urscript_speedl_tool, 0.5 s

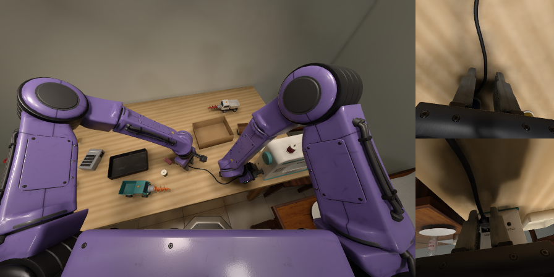R 211 629 239, 63 77 15, -23 0 97, 20. L -98 651 292, 0 100 0, -52 0 -85, 31. Base. Head 0 55. Camera 1463, 0 82 57, 100 0 0

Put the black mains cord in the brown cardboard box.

speedl(in_tool([0.001, -0.001, -0.003, 0.00, 0.00, 0.00]), a=5) # right
rq_move(255) # right
speedl(in_tool([0.004, -0.005, -0.002, 0.00, 0.00, 0.01]), a=5) # left
rq_move(255) # left
set_base([0.000, 0.000, 0.000])
set_head([0.00, 0.00])
